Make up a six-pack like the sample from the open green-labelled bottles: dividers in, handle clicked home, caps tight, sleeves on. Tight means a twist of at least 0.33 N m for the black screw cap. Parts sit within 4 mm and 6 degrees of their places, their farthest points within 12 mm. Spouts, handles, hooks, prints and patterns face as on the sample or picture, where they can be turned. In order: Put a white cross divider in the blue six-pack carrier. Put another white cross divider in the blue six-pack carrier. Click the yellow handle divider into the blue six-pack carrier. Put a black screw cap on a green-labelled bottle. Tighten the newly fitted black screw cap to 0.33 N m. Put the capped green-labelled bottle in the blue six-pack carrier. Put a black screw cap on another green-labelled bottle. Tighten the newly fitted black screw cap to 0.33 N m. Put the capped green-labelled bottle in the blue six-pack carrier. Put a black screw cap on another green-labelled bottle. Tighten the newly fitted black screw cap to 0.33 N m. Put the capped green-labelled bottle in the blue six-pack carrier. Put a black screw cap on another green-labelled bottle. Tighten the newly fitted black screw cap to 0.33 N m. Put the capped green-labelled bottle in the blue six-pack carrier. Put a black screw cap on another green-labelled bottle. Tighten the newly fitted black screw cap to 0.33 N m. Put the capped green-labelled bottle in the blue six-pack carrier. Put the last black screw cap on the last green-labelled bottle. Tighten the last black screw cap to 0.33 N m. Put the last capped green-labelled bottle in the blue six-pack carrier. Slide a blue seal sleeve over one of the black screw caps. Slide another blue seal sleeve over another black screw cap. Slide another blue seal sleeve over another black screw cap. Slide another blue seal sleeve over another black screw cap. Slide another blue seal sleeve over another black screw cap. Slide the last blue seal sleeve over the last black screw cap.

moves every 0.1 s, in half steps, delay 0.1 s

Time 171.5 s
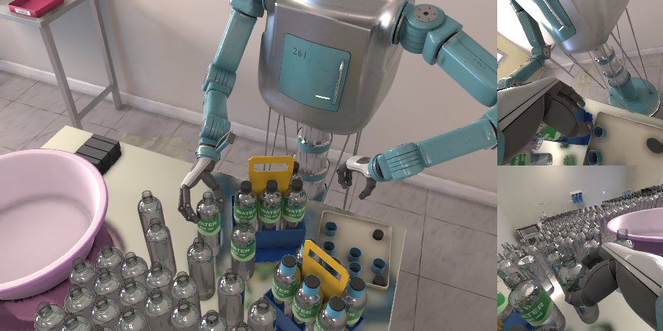C545 R480708417540558429413499450052t513514624i521580625m504581625e478695538 L578714434499600500559501419035t515479624i521428625m504428625e653643436

R498470582500490500500 L572570480
R500478585498488499500 L568564479500496500500
R501484588498488499500 L560558484
R501490588500488500500e460484586 L544542487
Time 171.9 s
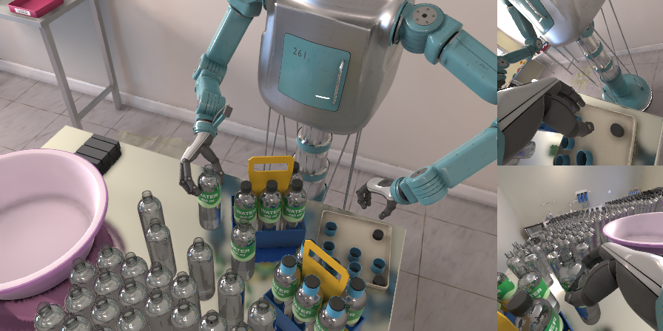C545 R480703435546558432417500444052t514514624i521580625m504581625e471695554 L593728430499600500562500421035t515479624i521428625m504428625e658645440

R503496588500488500500e461478587 L526526493
R513502584500486500500e471476586 L512510496498498499500
R525506580501486498500e482476581
R541516569501484498500t505523496e492480568 L502500501
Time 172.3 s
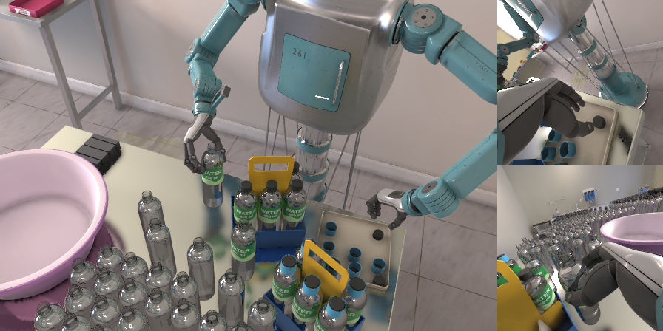C545 R482703453552558437423500436052t514514624i521580625m504581625e465691572 L598733428500600500562500422035t515479624i521428625m504428625e659646441

R554524556500482500500e502488553
R564530541500482500500e510498537
R566530530500484500500e514504523
R555526521500486500500
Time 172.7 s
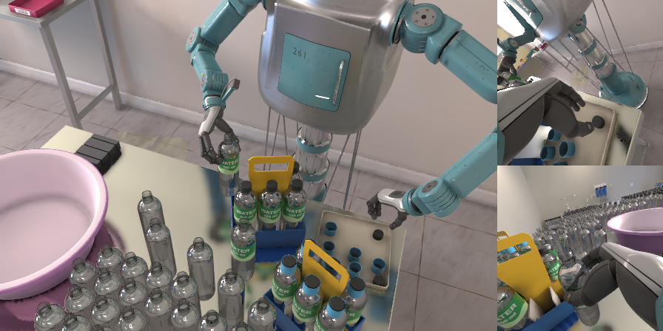C545 R494708464559558444431500428052t516514624i521580625m504580625e467690581 L598733429500600499562500422035t515479624i521428625m504428625e659646441

R544522516500488500500
R527518510
R515516507501496498500
R506514502
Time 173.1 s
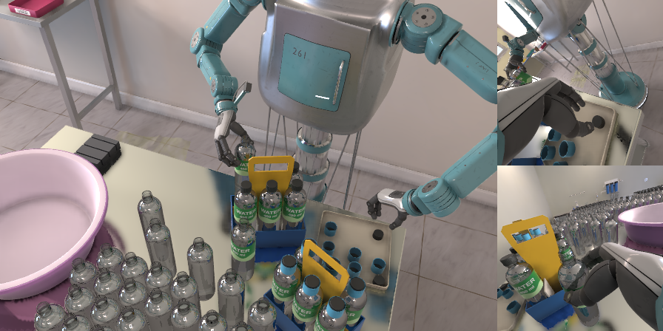C545 R502713468563558448436500423052t516514624i521580625m504580625e469691582 L598733429500600499562500422035t515479624i521428625m504428625e659646441

R502514501
Rt502523496
hold
hold
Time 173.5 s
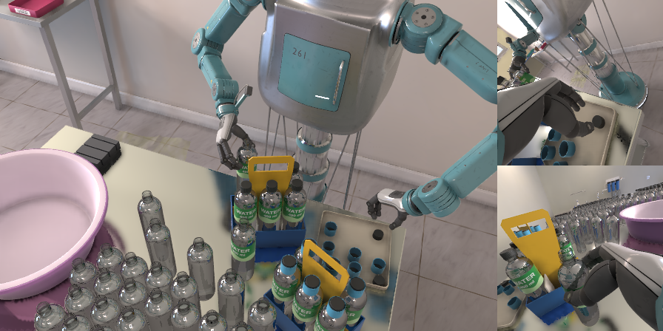C545 R503716468564558449437501423052t516514624i521580625m504580625e469691582 L598733429500600499562500422035t515479624i521428625m504428625e659646441

hold
hold
L499508502501502498500
L497520501503504499500
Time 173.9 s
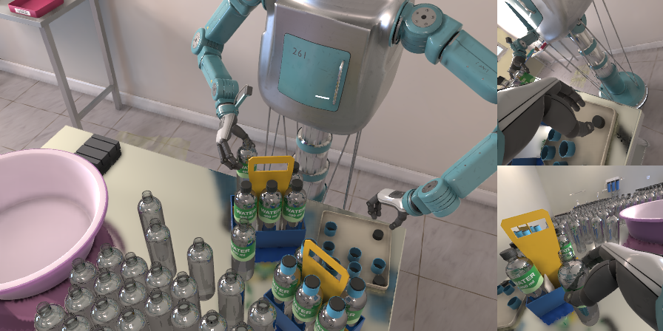C545 R503716468564558449437501423052t515514624i521580625m504580625e469691582 L598733429500600499562500422035t515479624i521428625m504428625e658646441

L497532501502506501500
L497538501500508500500
L497536501
L499532502e482512491
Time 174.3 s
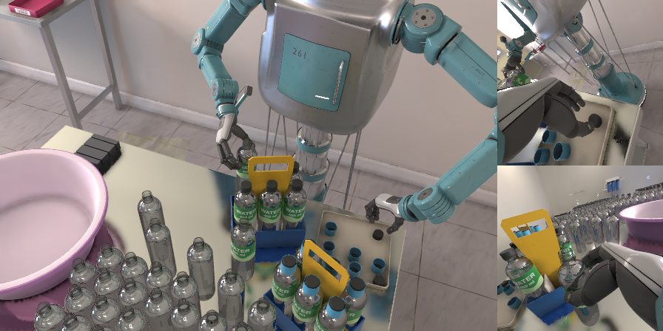C545 R503716468563558449437501423052t515514624i521580625m504580625e469691582 L598740429500600501559500419035t515479624i521428625m504428625e654651439

L500530500500502500500
L500530500t500497500i500502500m500503500
L500526500500500500500t500495500i500505500m500505500
L500520500t500495500m500505500
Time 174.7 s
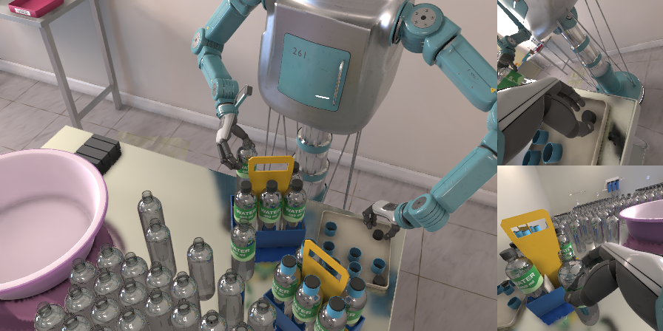C545 R503716468563558449437501423052t515514624i521580625m504580625e469691582 L598747429500600501558500418033t515477624i521429625m504429625e651653438

L500512500t500496500i500505500m500505500
Lt500496500i500505500m500505500
Lt500499500i501500500m500506500
Li500501500m500501500
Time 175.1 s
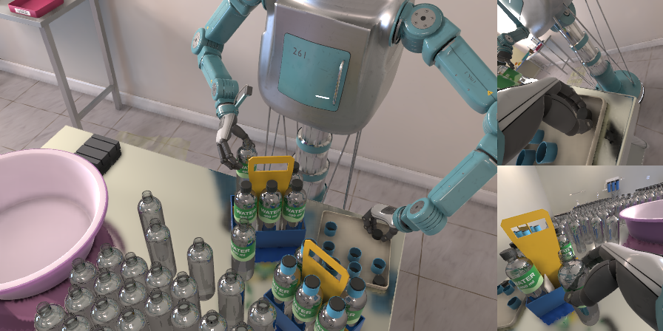C545 R503716468563558449437501423052t515514624i521580625m504580625e469691582 L597749429500600501558500419023t515473625i521434626m504435626e651654438

Lt501491498i500506499m500502499
Lt501483495i499510497m500504497
Lt501486496i499508497
Lt501485496i499509497m501505498
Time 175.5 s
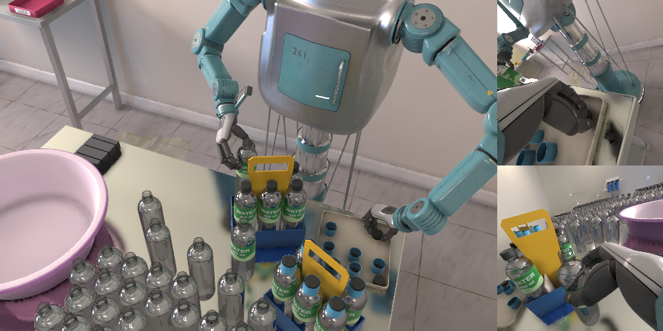C545 R503716468563558449437501423052t515514624i521580625m504580625e469691582 L598749429500600501558500419021t515472624i521435625m504436625e651654438

L500498500t501485496i500510497
L500486500
L499470502t501484495m500506498
Rt501523496 L492448505500494500500
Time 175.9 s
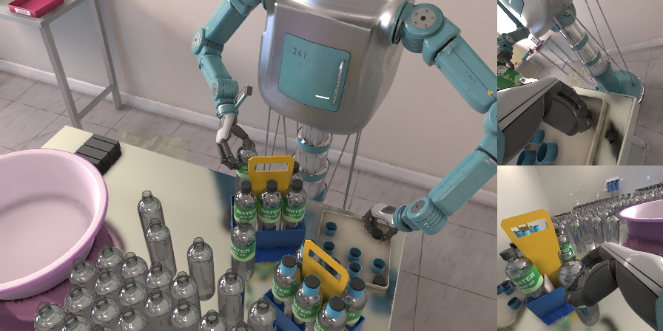C545 R503716468563558449437501423052t515514624i521580625m504580625e469691582 L598747429500600500558500419021t515471624i522436625m504436625e652653438

L483428508501486498500t501483495i499511497
L471422512502476497500
L462424519505466496500
L457426520505462496500i499512496m501507497
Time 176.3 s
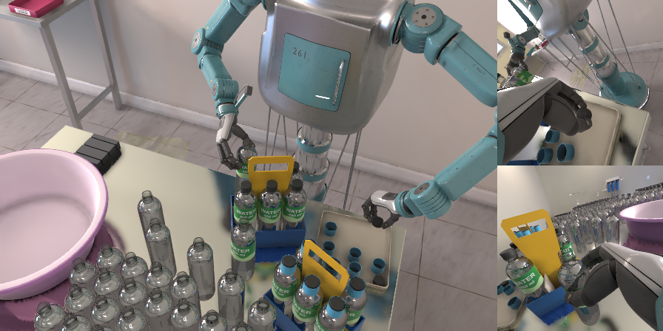C545 R503716468564558449437501423052t514514624i521580625m504580625e469691582 L593732431502600501568500427020t515471624i522435625m504436625e658645440

L454428520505462496500t502481494i499513496
L450430523506462494500t502480493m500508497
L446432525506462494500
L439436525503462495500
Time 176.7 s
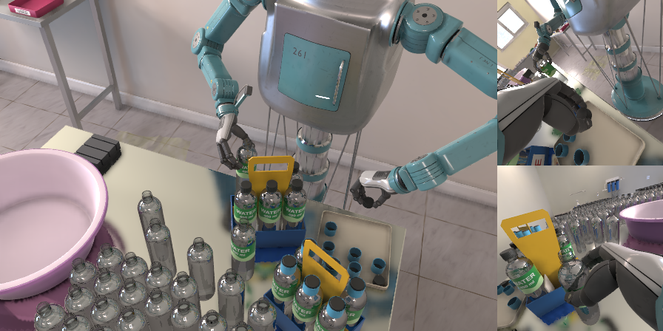C545 R503716468564558449437501423052t514514624i521580625m504580625e469691582 L583717435505600505586498448020t515471624i522436625m504436625e660641441

L433440526503462495500e486482484
L427442529505462496500e475486477
L421444530506462494500
L415446533506462494500
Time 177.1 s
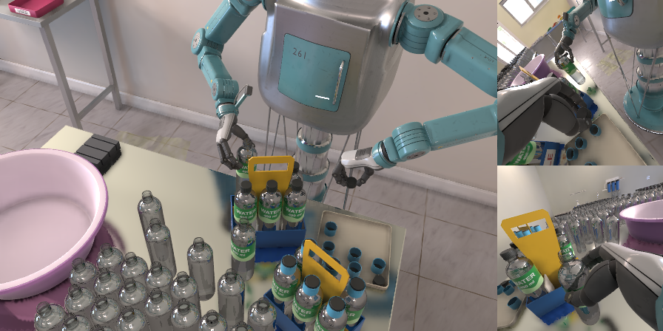C545 R503716468563558449437501423052t514514624i521580625m504580625e469691582 L569704441507599509596496473020t515471624i522436625m503436625e655639437

L412448534505462496500
L411450536505460496500
Rt503523496m500491499 L409450535505460496500
L409450535505460496500
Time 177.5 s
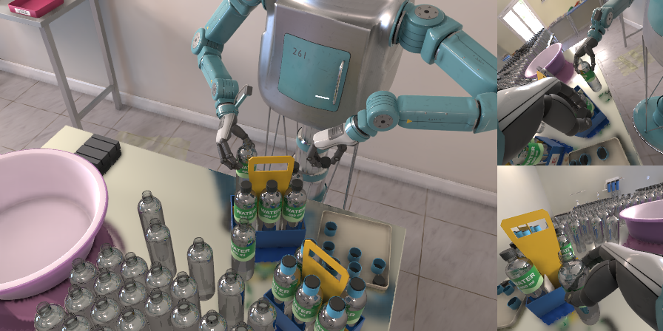C545 R503716468563558449437501423052t514514624i521580625m504581625e469691582 L550693449508599514600492501020t515471624i522436625m503436625e639638428

L412454534505462496500
L417464533505462496500e391486478
L422472529505462496500e395482486
L426482526503462495500i498514495
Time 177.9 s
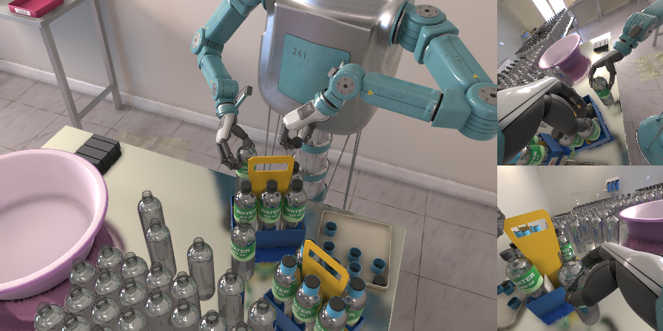C545 R503716468563558449437501423052t514514624i521580625m504581626e469691582 L532684456507598519595488527020t515471624i522436625m503436625e616635423

L432490525503462495500
L436500523505462496500
L442510520505462496500
L448518519503462495500
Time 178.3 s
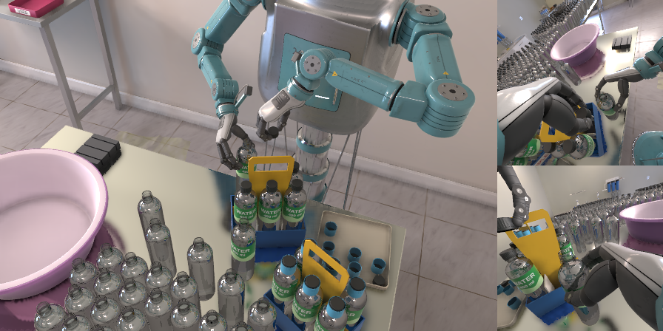C545 R503716468563558449437501423052t514514624i521580625m504581626e469691582 L517683461505597524584483552020t515471624i521436625m503436625e596636424

L449522517503462495500
L449524517503462495500
L454526516503464495500
L469528511501476498500
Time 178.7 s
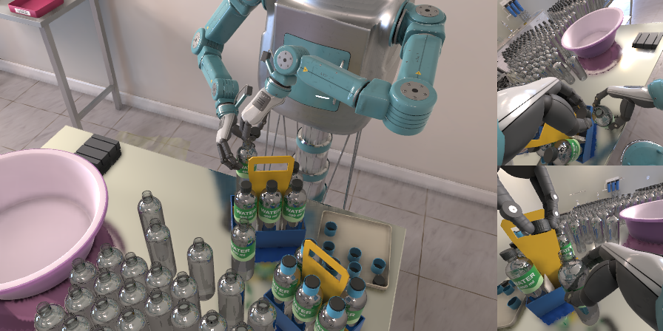C545 R503716468563558449437501423052t514514624i521580625m504581626e469691582 L506688465502596527566478572020t515471624i521436625m503436625e581639429

L488528504500490500500e482510510
L497518501
L500506500
hold
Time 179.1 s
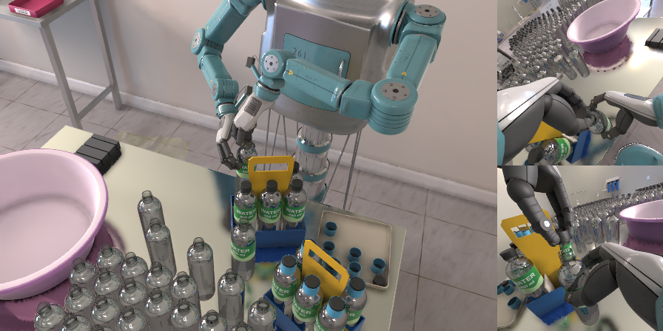C545 R503716468563558449437501423052t515514624i521580625m504580626e469691582 L503692466500596527560478577020t515471624i521436625m503436625e579640430

hold
hold
hold
hold
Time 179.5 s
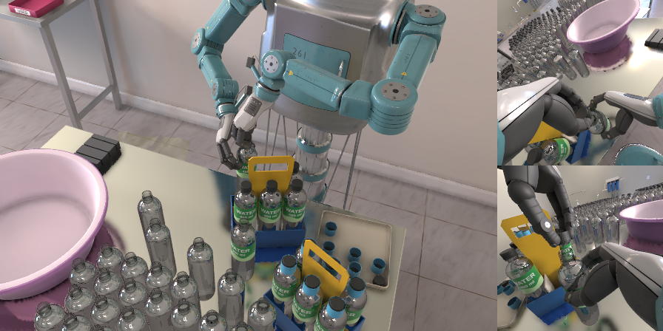C545 R503716468563558449437501423052t515514624i521580625m504580626e469691582 L503692466500596527560478577020t515471624i521436625m503436625e579640430

L500502500
L502506501
L502510501501500498500
L500512500
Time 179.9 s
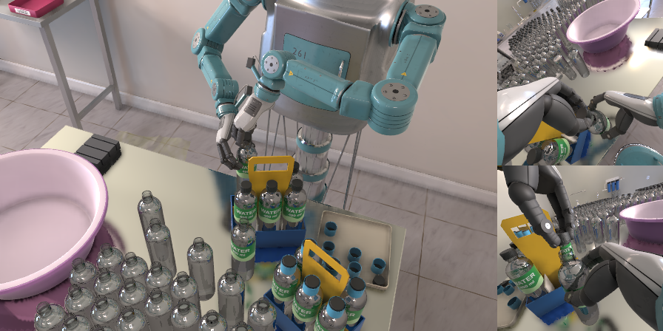C545 R503716468563558449437501423052t515514624i521580625m504580626e469691582 L503693466500596528560478577020t515471624i521436625m503436625e579641430

L499512502
L500506507
L501502510
L500502512490500501500
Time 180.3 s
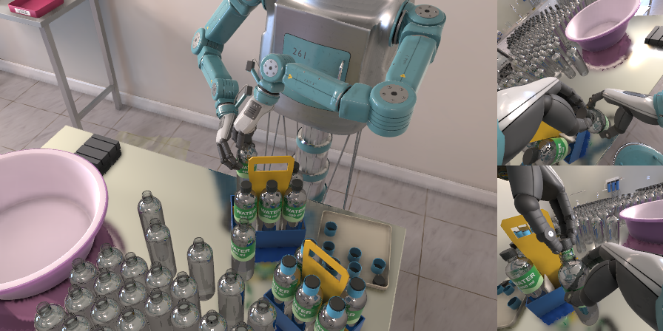C545 R503716468563558449437501423052t515514624i521580625m504580626e469691582 L503695467501596528560477577020t515471624i521436625m503436625e579642431

L500504512476500501500
L500506512464500501500
L501508510461500501500
L501508506471500501500
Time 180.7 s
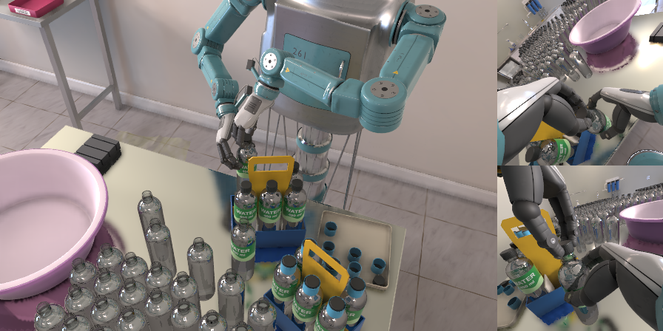C545 R503715468563558449437501423052t515514624i521580625m504580626e469691582 L503696468500600509560492580020t515471624i521436625m503436625e571640435

L499508502t501480494m501507497
L498508499
L501508498
L500506500e501496498
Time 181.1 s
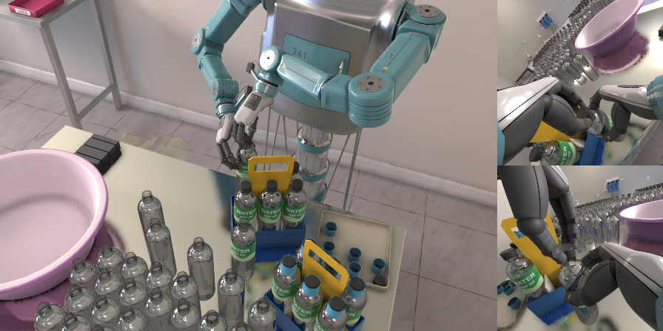C545 R503715468563558449437501423052t515514624i521580625m504580626e469691582 L503698468500600500560500580020t515471624i521436625m503436625e569640436

hold
L500502500
hold
hold
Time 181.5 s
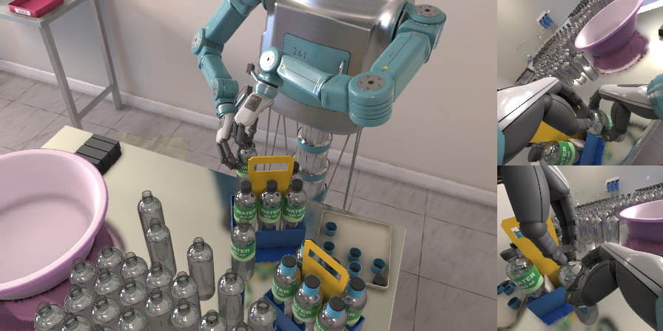C545 R503715468563558449437501423052t515514624i521580625m504580626e469691582 L503698468500600500560500580020t514471624i521436625m504436625e569639436

Rt504528494i499482497m500489497 L502502501500524500500t502475491i500516494m501508497
Rt504529494 L502502501500564500500t502474490i500517494m501509497
Rt504530494i499481497 L503502499500590500500e565474461
L504502500500598500500
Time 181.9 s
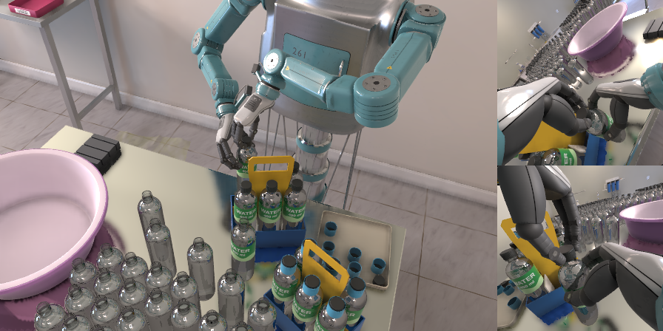C545 R503715468563558448437500423051t516514624i521580625m503580625e469691582 L503698468500600500580500560019t515471624i522436625m504436625e577636431

L503502502501600498500
L503502502501600498500e546460480
L503502499503590499500
R498500499500500500500 L503502499502576501500e504448500
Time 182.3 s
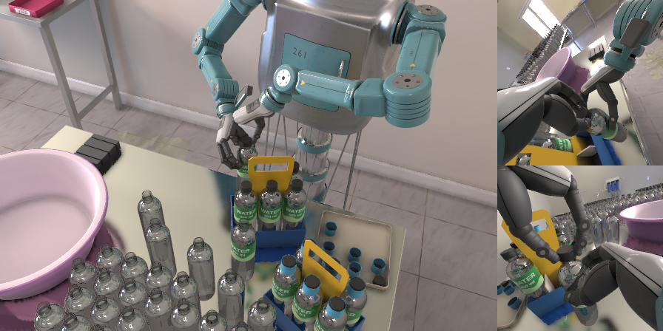C545 R503716468563558448437500423051t516513625i520579625m503579625e469691582 L504698468501600499600499493019t514471624i522436625m504436625e586629427

Rt502530493i500482497 L501502498502564501500
L499502497500562500500t504475491m501510496
L498502499500564500500e502556497
L500502500502566501500e503596499
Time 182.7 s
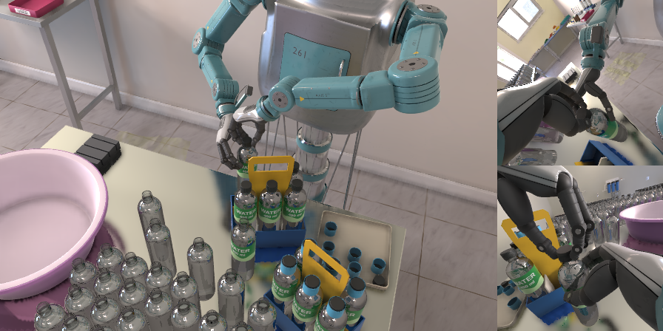C545 R503716468563557448437500423051t516514624i521579625m503579625e470691582 L504698468501600499585499447019t515471624i522436625m504436625e586628427

L503502499500572500500e486594510
L504502498498586499500
L501502498500596500500
L498502499500600500500
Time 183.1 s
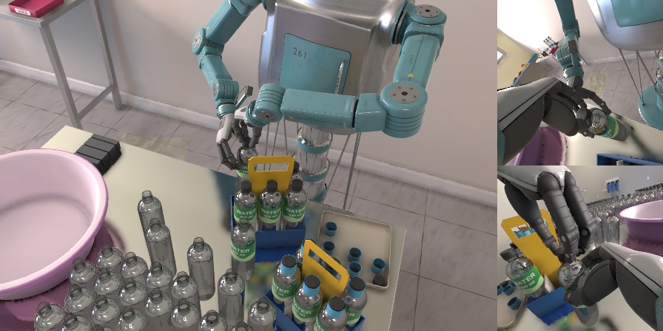C545 R503716468563558448437500423051t516514624i521579625m503579625e470691582 L505698467500600500543499410019t515471624i522436625m504436625e579643431

L499502497500600500500e416500551
Rt501530493m501490498 L499502497498600499500
L498502499498580499500t501485496i499510497m500505498
L500502500497542501500t500499500i500501500m500501500
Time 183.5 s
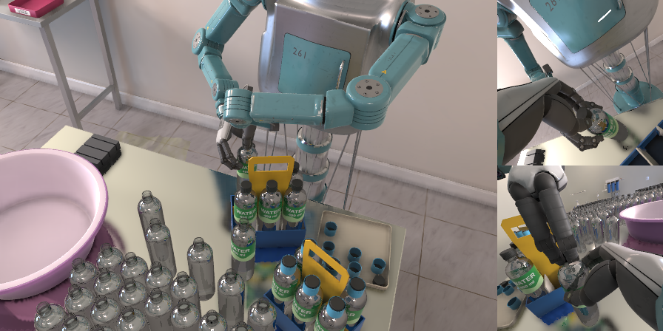C545 R503716468563558448437500423051t515514624i521579625m504580625e470691582 L504699467500600501474501403020t515471624i522436625m504436625e562643442

L501502498t500501500i500499500m500499500
L502502497497502501500t500501500i500498500m500498500
Lt500501500i500498500m500498500
Lt500502500i500498500m500497500
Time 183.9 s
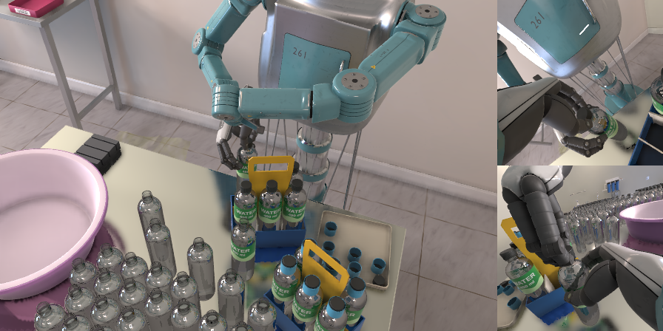C545 R503716468563558448437500423051t515514624i521579625m504580625e470691582 L505699467500600500463500407024t515473624i522434625m504434625e561642443

L499502502500480500500t500504500i500496500m500495500
L499500502500438500500i499497500e552504460
L502500501500406500500
L502498501500394500500i499499500e593496440
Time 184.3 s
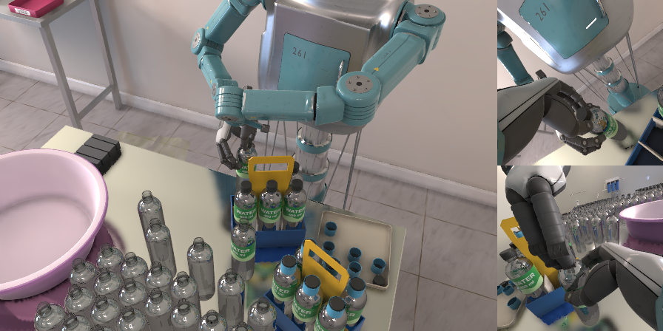C545 R503716468563558448437500423051t515514624i521579625m504580625e469691582 L504699467500600499491499400032t515477624i522430625m504429625e570643436

L499498502502392501500
L499496502502396501500e576470458
L499498502501402503500e554450471
L499498502501414503500
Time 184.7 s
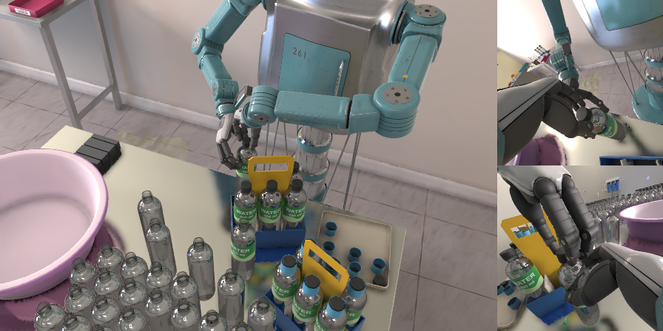C545 R503716468563558448437500423051t515514624i521579625m504580625e469691582 L504699467501600499562498422033t515477624i521430625m504429625e585637427

L501498503502424501500
L500500504503426499500e516492494
L498500503503422499500e515552498
L497498501502414501500e507576504
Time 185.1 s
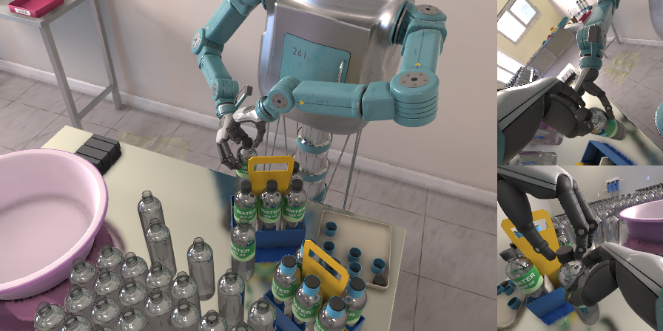C545 R503716468563558448437500423051t515514624i521579625m504580625e469691582 L504699468501600500594499467033t515477624i521430625m504429625e589636426

L498498496499404502500
L495498497499396502500
L494498498499392502500
L497500498499392502500
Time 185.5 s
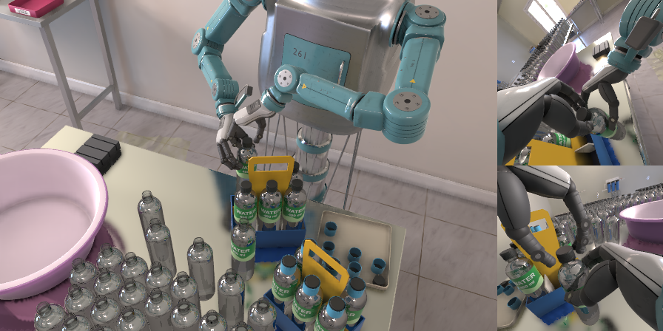C545 R503716468563558448437500423051t515514624i521579625m504580625e469691582 L504699468501600501593499536033t515477624i521430625m504429625e582647430

L498498499497422501500e442520534
L500500500498464499500
hold
hold
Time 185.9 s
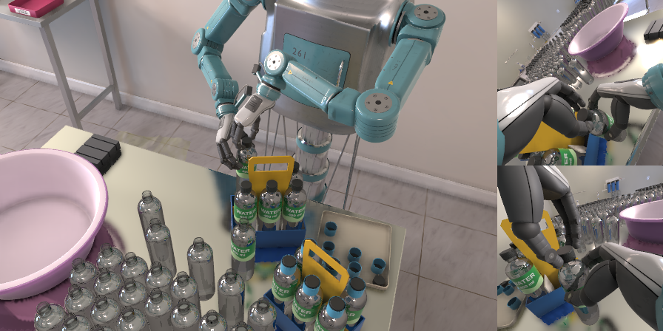C545 R503716468563558448437500423051t515514624i521579625m504580625e469691582 L503698468500600500568500573033t515477624i521430625m504429625e574650435

hold
hold
Lt500497500i500503500m500504500
L502500501t500495500i500504500m500505500
